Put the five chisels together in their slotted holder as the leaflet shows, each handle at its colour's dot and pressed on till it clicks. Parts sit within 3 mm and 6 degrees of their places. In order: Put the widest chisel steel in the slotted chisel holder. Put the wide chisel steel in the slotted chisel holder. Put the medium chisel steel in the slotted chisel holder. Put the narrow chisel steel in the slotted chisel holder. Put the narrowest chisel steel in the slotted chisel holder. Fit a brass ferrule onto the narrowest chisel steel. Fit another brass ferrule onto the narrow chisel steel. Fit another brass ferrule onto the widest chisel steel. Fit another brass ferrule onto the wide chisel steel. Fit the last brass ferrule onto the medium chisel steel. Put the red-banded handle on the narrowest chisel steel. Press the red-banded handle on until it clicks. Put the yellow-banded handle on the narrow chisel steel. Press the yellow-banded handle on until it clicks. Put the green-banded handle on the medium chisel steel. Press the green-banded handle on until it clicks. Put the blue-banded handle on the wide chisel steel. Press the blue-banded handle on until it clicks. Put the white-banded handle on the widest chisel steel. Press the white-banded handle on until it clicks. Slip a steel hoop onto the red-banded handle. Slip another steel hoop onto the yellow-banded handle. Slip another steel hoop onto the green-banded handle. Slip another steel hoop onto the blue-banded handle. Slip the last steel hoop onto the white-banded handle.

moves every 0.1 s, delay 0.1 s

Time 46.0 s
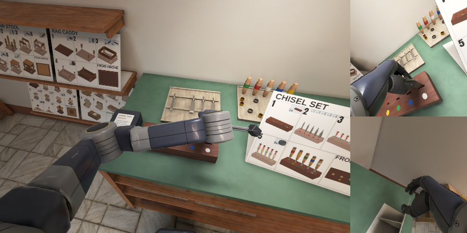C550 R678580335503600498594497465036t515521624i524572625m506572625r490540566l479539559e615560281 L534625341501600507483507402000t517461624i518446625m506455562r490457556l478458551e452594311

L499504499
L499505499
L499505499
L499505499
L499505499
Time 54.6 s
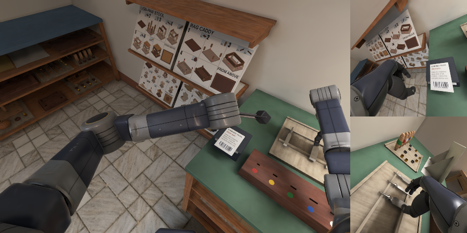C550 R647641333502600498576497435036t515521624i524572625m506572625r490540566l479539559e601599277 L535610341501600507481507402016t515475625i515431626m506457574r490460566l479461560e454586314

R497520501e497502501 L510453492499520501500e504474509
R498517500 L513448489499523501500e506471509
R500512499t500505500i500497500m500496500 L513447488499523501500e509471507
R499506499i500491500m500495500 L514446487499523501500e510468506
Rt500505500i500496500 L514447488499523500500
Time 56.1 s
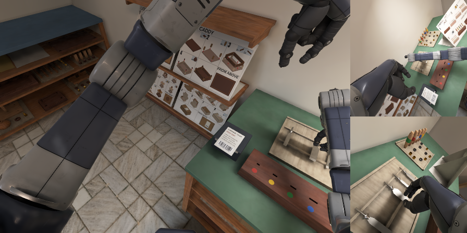C549 R639636333491598515586516452009t515535624i524558625m506559625r490540566l479539559e602607266 L558539322500600500403500478016t515475625i515431626m506457574r490460566l479461560e478542313

R474471494515482510500t500504500i500496500m500495500
R474472494515483510500t500504500i500496500m500495500e497509482
R475473494516483510500t500504500i500496500m500495500e497508484
R475473494516483510500t500504500
R474473494515483510500t500504499i499498499m500498499
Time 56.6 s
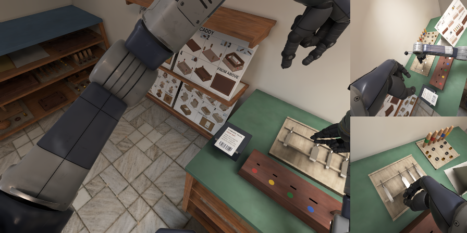C549 R625621331466587536591540490000t515540624i524552625m506552625r490540566l479539560e600613255 L559539322500600500402500479016t515475625i515431626m506457574r490460566l479461560e478541313

R474474494515482510500t501512496i498494498m499494497r500500497l500500498
R474474495516482510500t501513495i498493498m499494497l501500497
R473474495516483510500t500503499i500498499m500498499r500500497
R473475495515483510500i500498499r500500497l501501497
R474475495515482510500r500500497l500500498e497503496
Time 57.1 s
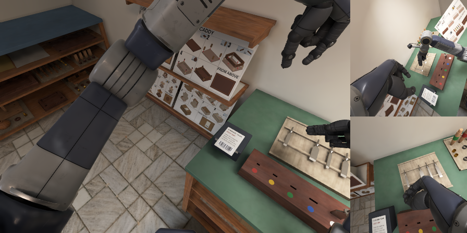C549 R609605329438566543579552533000t515542624i523550625m506550625r490540563l479539557e596616251 L559539322500600500402500479016t515475625i515431626m506457574r490460566l479461560e478541313

R474475496516482510500r500501498l500501498e501501492
R473475496516483510500e500501492
R472475496516483510500
R472475496515483510500
R472476497515483510500
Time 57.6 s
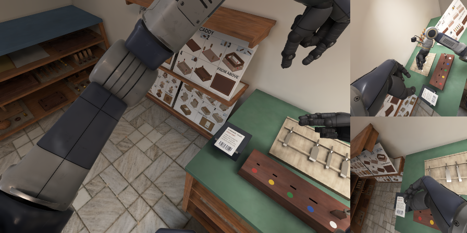C549 R594591327416541534552548571000t515542624i524551625m506550625r490541560l479540554e594618249 L559539322500600500402500479016t515475625i515431626m506457574r490460566l479461560e478541313

R471476497516482510500
R471476497516482510500
R471476497515483510500
R470477497515483510500
R469477497516483510500
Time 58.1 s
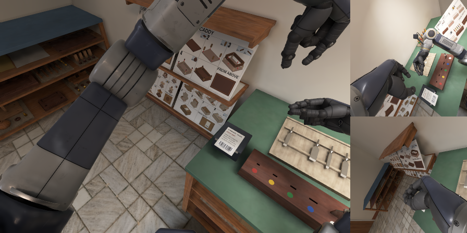C549 R578577325402517512517530594000t515542624i524551625m506550625r490541560l479540554e591619253 L559539322500600500402500478016t515475625i515431626m506457574r490460566l479461560e478542313

R469478497515483510500
R470481497514484509500
R476487497511488507500
R483492498507493505500
R491496498503496502500
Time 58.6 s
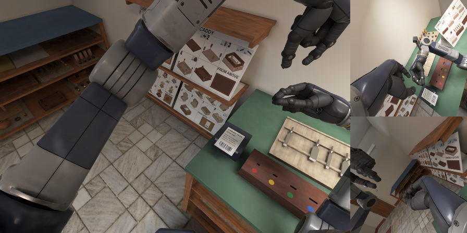C550 R563566323401501485485504599000t515542624i524551625m506550625r490541560l479540554e586621258 L559539322500600500402500478016t515475625i515431626m506457574r490460566l479461560e478541313

hold
R499500499500500500500
hold
R500499499500501500500
R505499499497504498500t500498500i500504501m500504501r500500501l500500502
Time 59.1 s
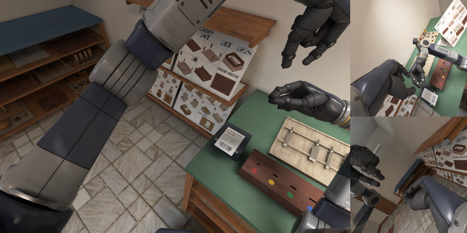C549 R561565322402500481481500598000t515542624i524551625m506550625r490541560l479540554e585621259 L559539322500600500402500478016t515475625i515431626m506457574r490460566l479461560e478541313

R512500500494507496500t500487501i501513501m500513501r500500503e511496495
R520507500490512493500t500480501i501517501m501520501r500500504l500500503
R526515500486516491500t500483500i500516500m500517500
R528520500485517491500i499511499r500500502l500500502
R528522501485517490500r500500502
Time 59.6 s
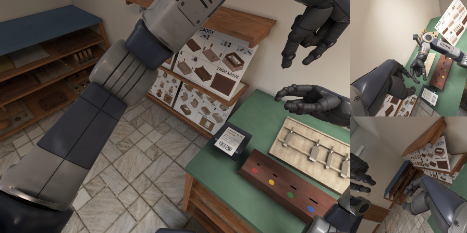C549 R569569324400507499500516599028t515525625i525567626m507569626r490541564l479540558e589620255 L559539322500600500402500478016t515475625i515431626m506457574r490460566l479461560e478541313

R527522501484517490500l500499501
R526522501484517490500
R526522501484517490500
R526522501484517490500l501500501
R525522501485517489500e511494491
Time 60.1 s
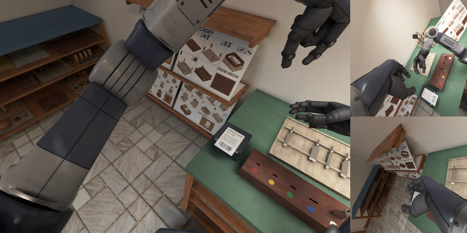C549 R585583326407528525536542584036t515521624i524573625m507572625r490541566l478539559e593618251 L559539322500600500402500478016t515475625i515431626m506457574r490460566l479461560e478541313

R525522502485517489500e514492487
R525522502484518490500e513491491
R525523502484518490500e510493497
R524523503484517490500e509493500
R524523503484517490500
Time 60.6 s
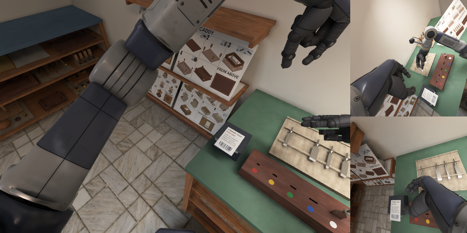C549 R601597328427554541567553552036t515521624i524573625m507572625r490541566l479539560e599614246 L559539322500600500402500478016t515475625i515431626m506457574r490460566l479461560e478541313

R524523503485518489500
R524523503485518489500
R523523504484517490500
R524523504484517490500
R524524505484518490500
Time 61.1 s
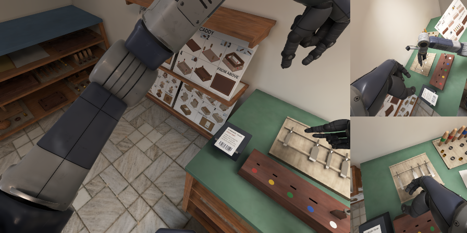C549 R616611330453578541587548510036t515521624i524573625m507572625r490541566l479539560e603611249 L559539322500600500402500478016t515475625i515431626m506457574r490460566l479461560e478542313

R523524505484518490500e508488515
R523524505485517490500e508487517
R524524504485517490500
R524525505484518490500
R524525505484518490500
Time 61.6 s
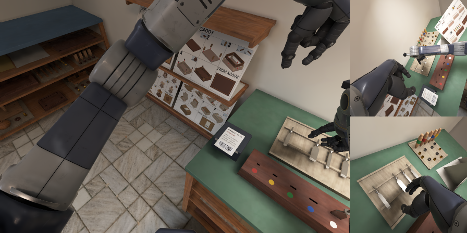C549 R631625332480595525590528468036t515521624i524573625m507572625r490541566l479539560e607604258 L559539322500600500402500478016t515475625i515431626m506457574r490460566l479461560e478541313

R523524506485517490500
R521523505486515490500
R516517503489512492500
R510511501493508495500
R504505500497504497500
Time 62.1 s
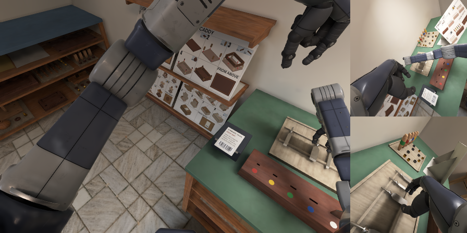C550 R644639334501600501579500438036t515521624i524573625m507572625r490541566l479539560e606597274 L559539322500600500402500478016t515475625i515431626m506457574r490460566l479461560e478541313

hold
hold
hold
hold
hold
hold
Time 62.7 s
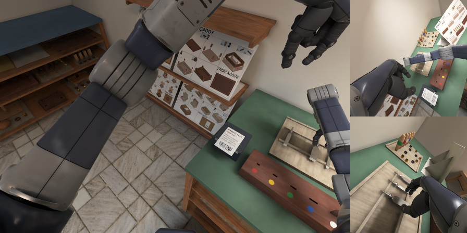C550 R646640334503600498576496435036t515521624i524573625m507572625r490541566l479539560e605596276 L559539322500600500402500478016t515475625i515431626m506457574r490460566l479461560e478541313

R499500500
hold
hold
hold
R499505498
R499512498500499500500
